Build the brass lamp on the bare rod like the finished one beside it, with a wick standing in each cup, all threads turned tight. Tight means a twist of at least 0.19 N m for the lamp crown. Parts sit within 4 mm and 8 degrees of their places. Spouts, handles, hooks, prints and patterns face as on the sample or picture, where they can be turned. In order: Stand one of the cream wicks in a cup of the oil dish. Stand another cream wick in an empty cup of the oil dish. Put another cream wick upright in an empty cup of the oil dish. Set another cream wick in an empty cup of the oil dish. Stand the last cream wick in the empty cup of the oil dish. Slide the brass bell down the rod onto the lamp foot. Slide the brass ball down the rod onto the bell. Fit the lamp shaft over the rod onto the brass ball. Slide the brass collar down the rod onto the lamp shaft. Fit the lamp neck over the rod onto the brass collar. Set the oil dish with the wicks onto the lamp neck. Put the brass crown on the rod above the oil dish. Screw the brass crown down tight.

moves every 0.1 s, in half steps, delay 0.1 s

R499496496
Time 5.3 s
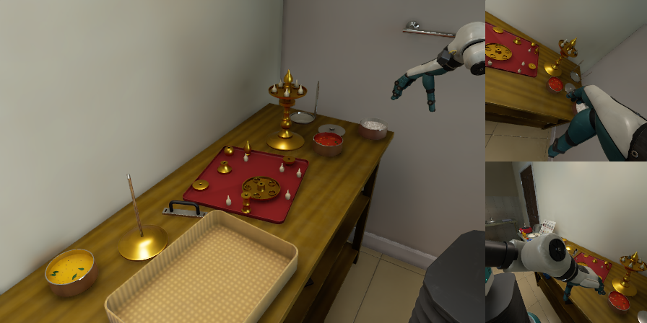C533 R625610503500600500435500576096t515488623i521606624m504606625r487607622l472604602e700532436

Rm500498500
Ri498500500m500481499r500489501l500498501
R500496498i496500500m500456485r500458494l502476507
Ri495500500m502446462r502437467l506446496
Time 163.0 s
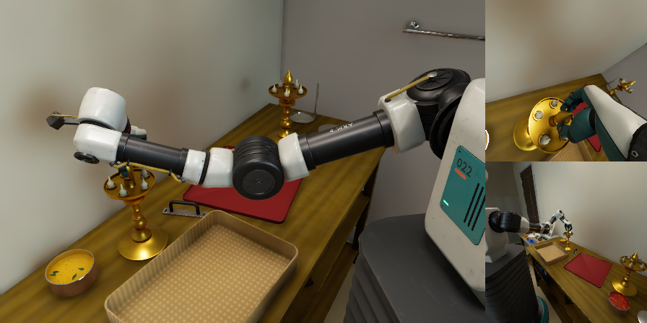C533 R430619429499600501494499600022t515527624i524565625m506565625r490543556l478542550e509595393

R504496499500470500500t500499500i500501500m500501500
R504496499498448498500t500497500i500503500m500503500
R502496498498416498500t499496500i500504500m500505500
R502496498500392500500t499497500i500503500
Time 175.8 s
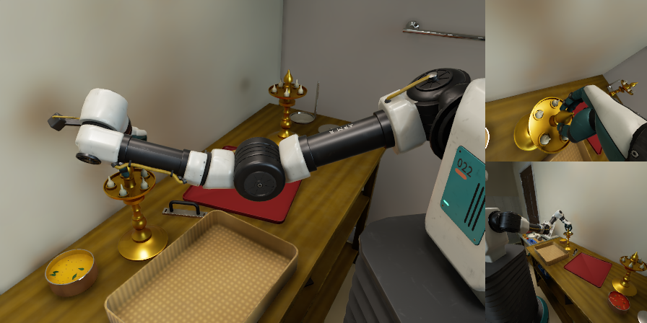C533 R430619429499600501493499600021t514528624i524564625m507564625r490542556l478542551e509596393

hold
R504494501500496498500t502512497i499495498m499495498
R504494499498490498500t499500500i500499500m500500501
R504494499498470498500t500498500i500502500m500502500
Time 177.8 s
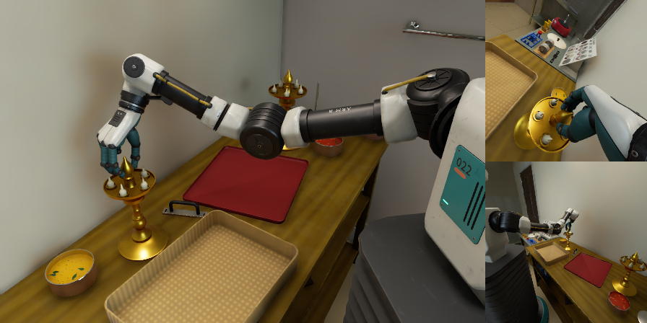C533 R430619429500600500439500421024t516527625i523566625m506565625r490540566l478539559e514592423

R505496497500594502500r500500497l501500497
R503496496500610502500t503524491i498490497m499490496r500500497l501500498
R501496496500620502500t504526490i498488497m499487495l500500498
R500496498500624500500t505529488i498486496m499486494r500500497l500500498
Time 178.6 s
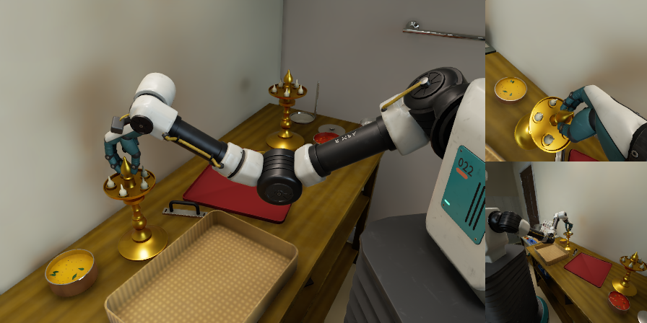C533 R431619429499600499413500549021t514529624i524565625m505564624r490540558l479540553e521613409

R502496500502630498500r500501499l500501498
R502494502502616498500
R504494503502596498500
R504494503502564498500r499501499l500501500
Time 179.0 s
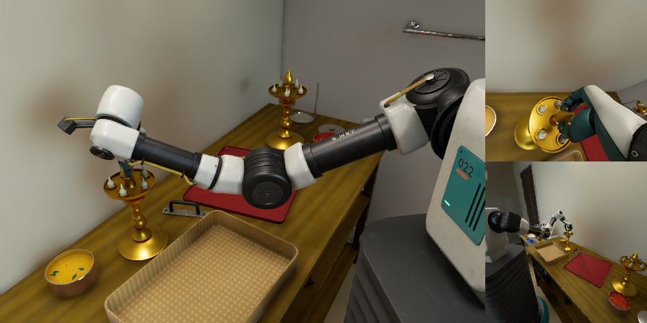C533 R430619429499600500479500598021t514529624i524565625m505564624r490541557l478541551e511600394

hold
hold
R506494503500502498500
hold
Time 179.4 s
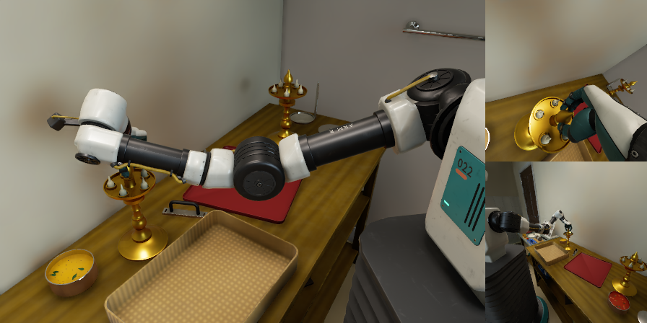C533 R430619429499600500493500600021t514529624i524565625m505564624r490542556l478542551e509596393

hold
R504494501500496498500t504525491i498490496m500491496r500501499
R504494501500490500500t501509498i499496499m500497499r500501500
R504494501500470500500t500499500i500501500m500501500r500499500
R504496501500448498500t500497500i500503500m500503500r500499500
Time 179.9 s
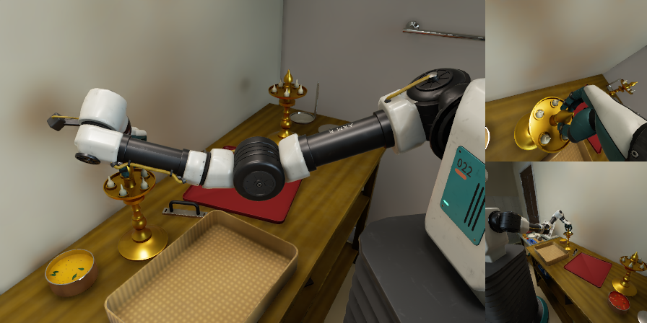C533 R430619429499600500490500599023t514528624i523565625m505565625r490543556l478542551e510598393

R504496501500416498500t500496500i500505500m500505500
R504496499500392498500t500496499i500505500m500506500r500499504l501498503
R504496499500376500500t500497500i500502501m501503501l500499503
R502496498500374500500t500499500r500499507l500499504
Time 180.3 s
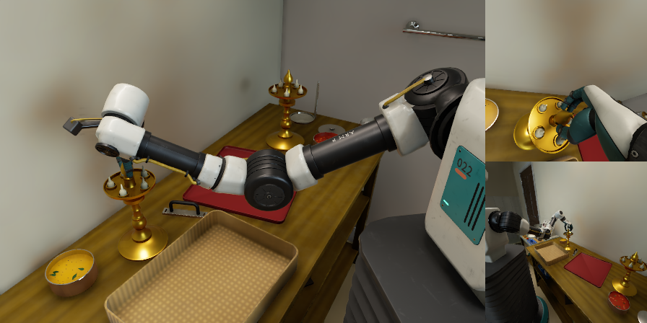C533 R431619429500600500438500579033t515523624i524571625m505570625r490541559l478541553e517610401

R502496498500374500500
R501496496500372500500r500500504
R503496496500372500500r500500502l500500502
R503494496498374500500t500505500i500493500m500495500r500500502l501499504
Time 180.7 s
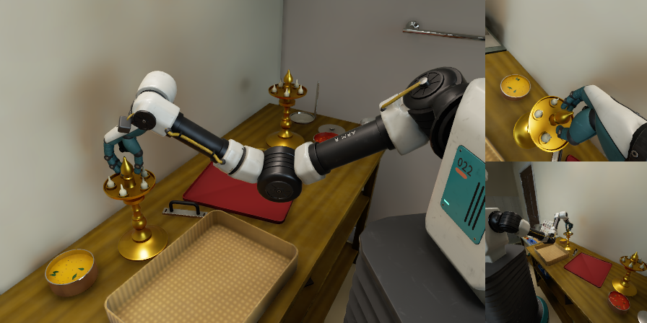C533 R431619429501600501402500519033t515522624i523570626m506571625r490540564l478540556e521612414

R502494498498376500500
R502494498498382500500t500505500i500493499m500495500
R502496498498400500500t500504500i500498499m500494500
R505494497498420500500t500499500m500497500
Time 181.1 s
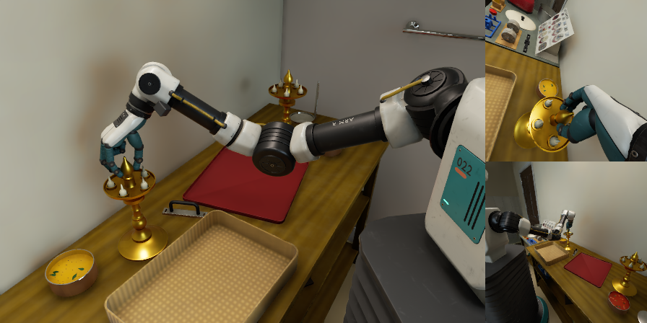C533 R430619429500600501418501443025t515526624i524566626m506566626r490540566l479539559e519602424

R505494497498468500500t501510498i499492498m500496498r500500499l500500499
R505494497498516502500t501521493i498486496m500491495r500500497l500500497
R504496499500562500500t502525492i498486496m500490495
R504496499500592500500m500489495r500500497l501500497
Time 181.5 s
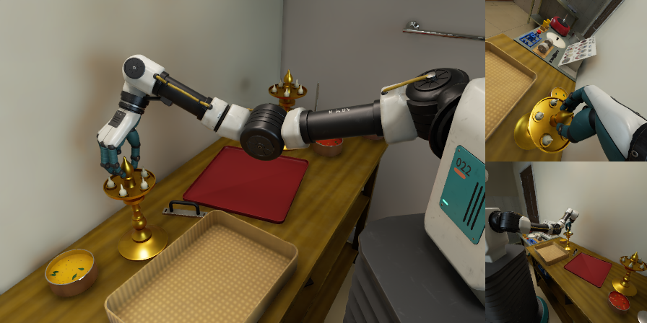C533 R430619429500600500433500426021t514527624i524564625m506564625r490540564l479540558e517598424

R502494498500610500500t503524492i498486496r500500497
R502496498500616502500t504527490i497484495m499487494r500500497l501501498
R502496498500616502500t505531488i497482494m499485493r500500497l500500498
R502496498500618500500t505533487m499484493r500500497l500500498
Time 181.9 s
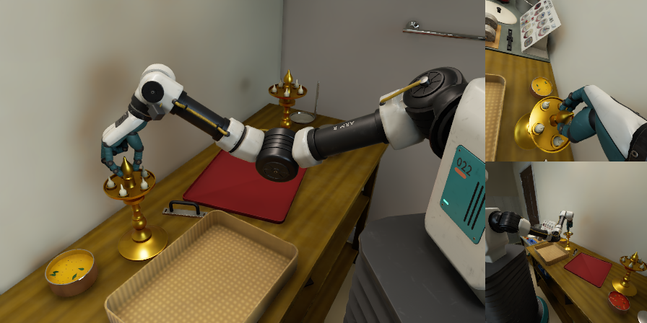C533 R430619429500600500401500486021t514528624i524564626m506564625r490540561l479540555e522611419

R502496498500618500500l500500498
R502496498502618498500r500501498l500501498
R502494498502604500500r500501498
R502494498502582498500
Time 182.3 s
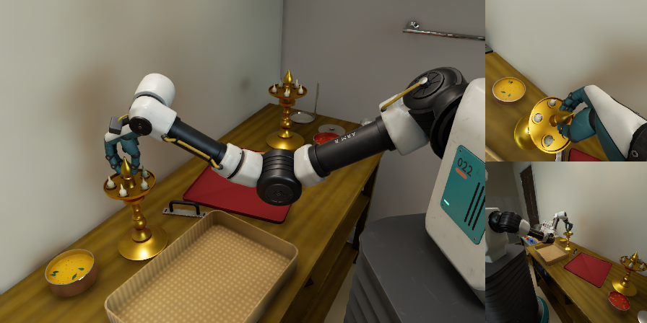C533 R430619429500600500419500558020t514528624i525563626m507564625r490541558l479541552e518611403

R502494500502550500500
Rt506532487m499485493r500501499l500501499
R504494501500508500500t506530489i496485495m499487494
Rt507533486i496483494m499485493r499501499
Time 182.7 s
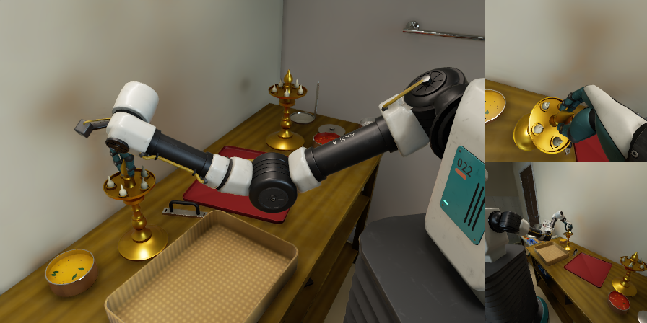C533 R430619429499600500440499580020t514528624i525563626m506563625r490541557l478541551e516609399

Rr499502499
R502494498500498500500t503523492i498488496m500490496r500501500
R502494498500494500500t500505499i500497499m500498499r501500500
R502494498500486500500t499498500i500501500m500502500
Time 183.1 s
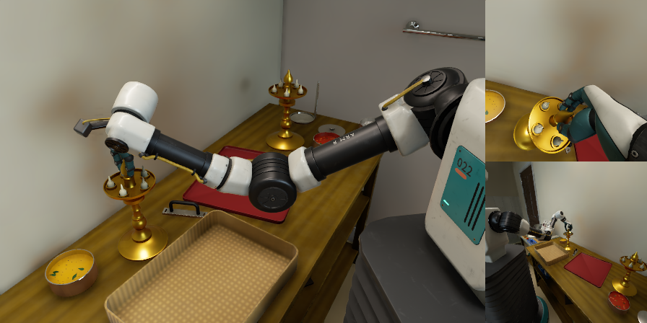C533 R430619429500600500440500580021t515528624i524564626m506563625r490543556l478542551e516609399

R503496496500470500500t499497500i500504500m500504500r500499500
R505496497502448500500t499495500i500508500m500507500r500499501l500499501
R504498499500418500500t500495500i499507500m500506500r500499504l500498504
R504496499500398498500t500498500i499503500m500503500l500499503
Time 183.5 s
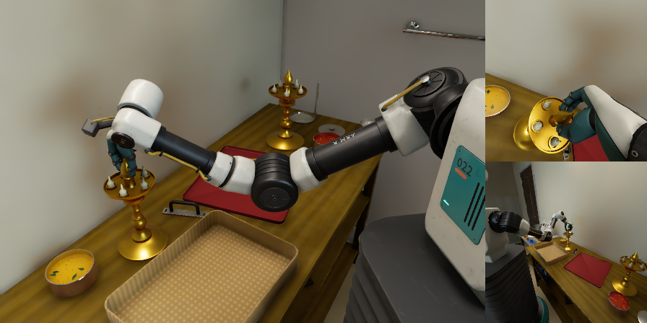C533 R430619429500600500427500568029t514524624i525568626m506568625r491542556l478542551e518611402

R502496498500384500500r499499507l501499505
R503496496500384500500t500501500l501499504
R502496498500382500500r500500504l501499504
R503496496498384500500t500506500i500493499m500495500r500500502l500500503
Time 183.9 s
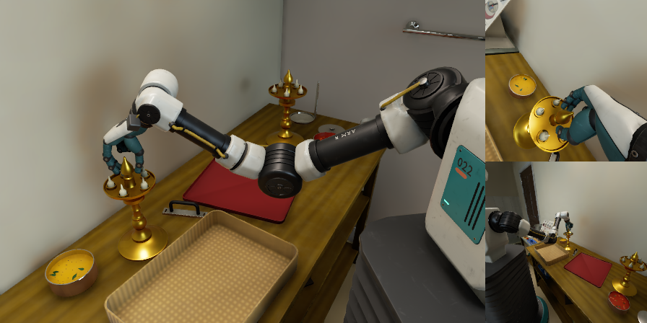C533 R431619429500600501400500496035t515522624i524571626m506571625r490540564l479539557e522610420

R503496496498386500500l500500502
R503496496498392500500t500505500i500494500m500495500r500500501
R502494498498410500500t500505500i500499500m500495500
R502494498498438502500t501507498i499497499m500497499
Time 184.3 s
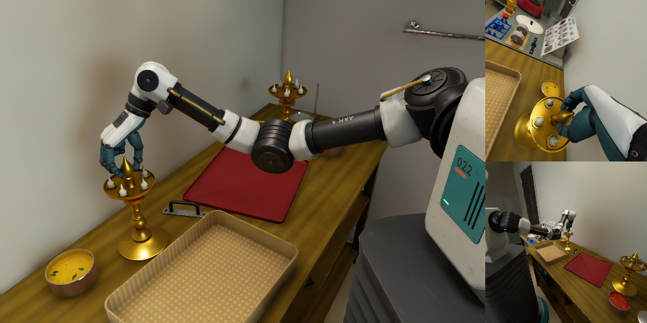C533 R430620429500600501423501437025t515527625i524566626m506567625r490540566l479539560e518600424

R505494497498486502500t502519494i498490497m500492496r500500497l500500498
R503496496500536500500t502524492i498488496m500490495l501500497
R503494496500578500500t501523492r500500497
R503494496500600500500t502523492i499488496m499489496r500500497l501501497
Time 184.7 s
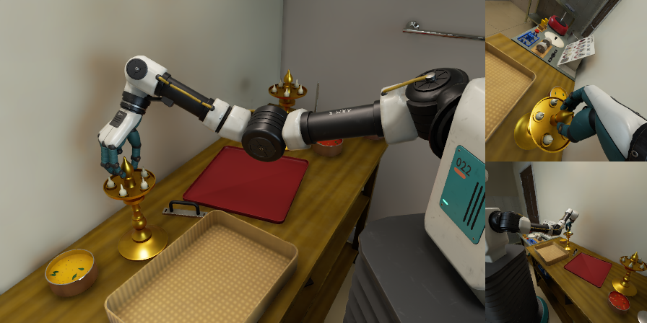C533 R430620429500600500429501429022t515528624i524565625m506565625r490540563l479539557e517599424

R503494496500614502500t502525491i498487496r500500497
R502494498500622502500t503528490i498486496m499487495r500500497l500500498
R500494498500626500500t504531488i497484495m500485494r500500497l500500498
R500494500500628500500t504532486i498483494m500485493l500500498
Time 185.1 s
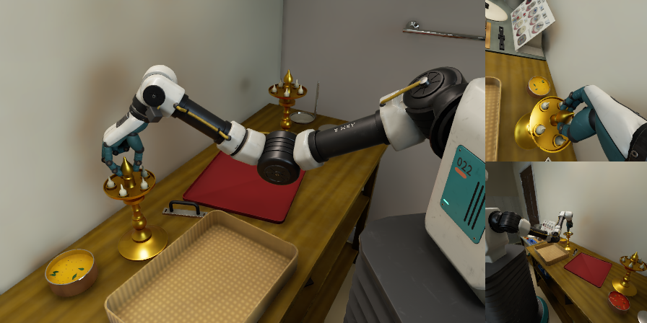C533 R431620429500600500401500485021t514529624i524565625m505565625r490540560l479540555e522610420

R502494500502628500500r500501498l500501498
R502494500502630500500t504533486r500501498l500501498
R502494500502630498500
R502494500502628498500
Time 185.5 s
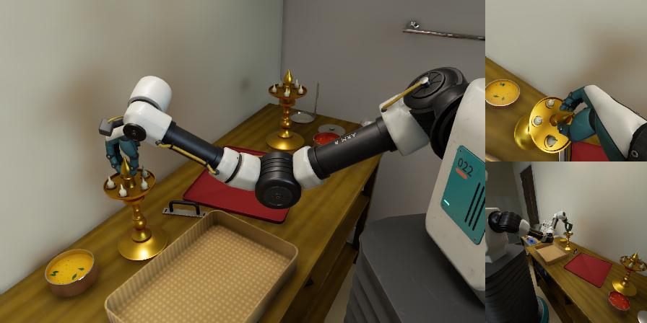C533 R431620429499600499422500563020t514529624i525564625m506564625r490541558l479541552e519612404

R504494501502610498500t505533486i496485495r499501499l500501499
R504494501502586500500
R504494501502552500500
Rr500502499
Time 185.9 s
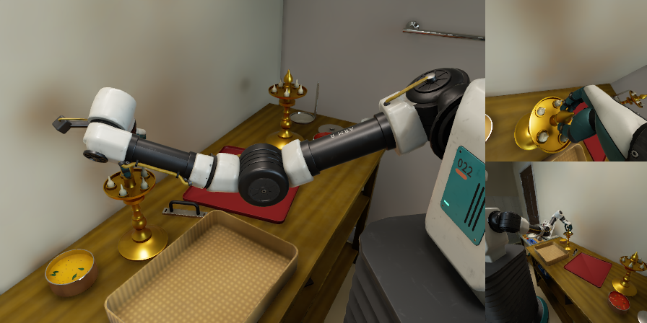C533 R430620429499600500488500599021t514529624i523564625m506564625r490542556l478542551e509597393

R506494503500506498500
hold
hold
R504494501500496498500t503521493i499490497m500491496
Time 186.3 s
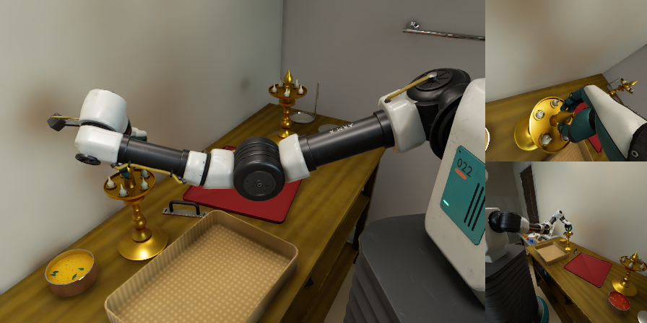C533 R430620429499600500493500600021t514528624i523564625m506564625r490543555l478542551e509596393

R504494501500490498500t500504499i500498499m500498499
R504494501500470498500t500498500i500502500m500502500
R504494499500448500500t500497500i499504500m500504500
R504496499500416500500t500495500i500506500m500506500r500499501l500499501
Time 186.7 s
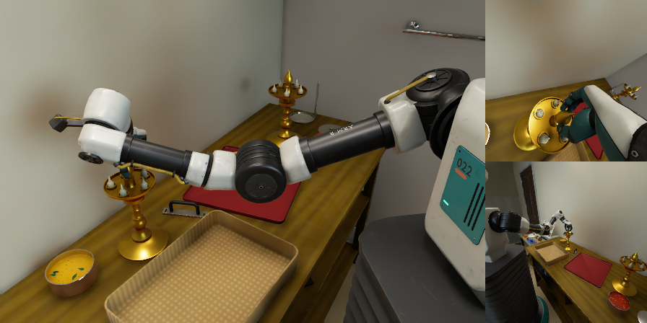C533 R430619429500600500477500597027t515525624i523566625m506566625r490543555l478542551e511600394

R504498499500392500500i500504500r500497503
R504498499500378498500t500498500r500499505l501498505
R502496498500374500500r500499504l501499504
R501494496500374500500t501501500r500499507l501499506
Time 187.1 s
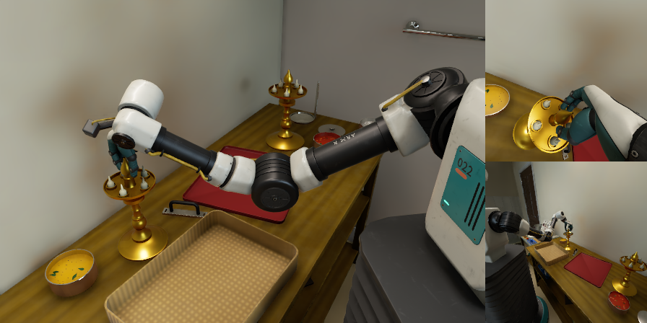C533 R431619429500600500417500556034t514522624i523570625m506571625r490541560l478540555e519612405

R501496496500374500500r500499505
R503496496500372500500r500500504l500499503
R503496496498372500500t500505500i500496500m500496500r500500502
R503494496496376499500l500500501
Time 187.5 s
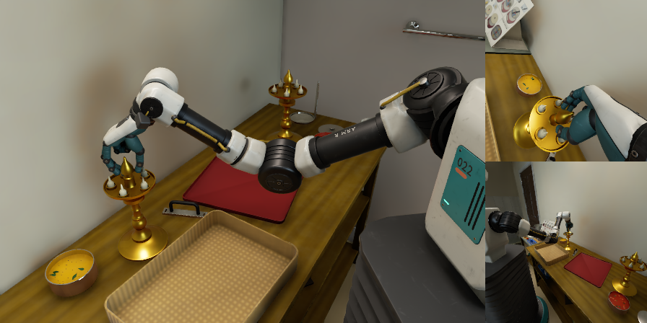C533 R431620429500600502401500488033t515523624i523570625m506571625r490540565l479539559e522611417

R502494498496382499500t500505500i500496500m500496500
R502496498498400500500t500504500i500501500m500496500
R502494498498420500500t500499500m500496500
R503494496500468500500t500509498i500495499m500497499r500500499l500500499
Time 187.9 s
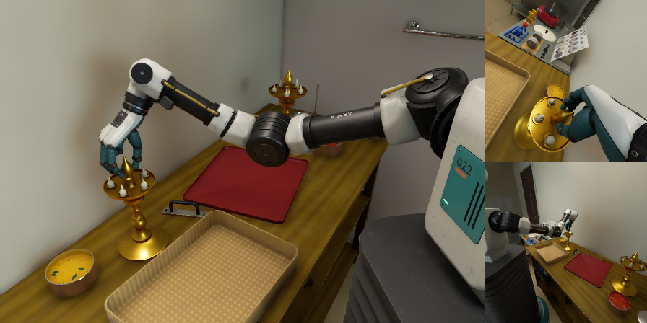C533 R430620429500600501437501422025t516527625i524568625m506566625r490540566l478539560e514594423

R505494495500516500500t501522493i499488497m500492496r500500497l501500497
R505498495500564500500t501524492
R505496497500592502500r500500497l501501497
R503496496500608502500t504525491i498489497m500490496r500500497
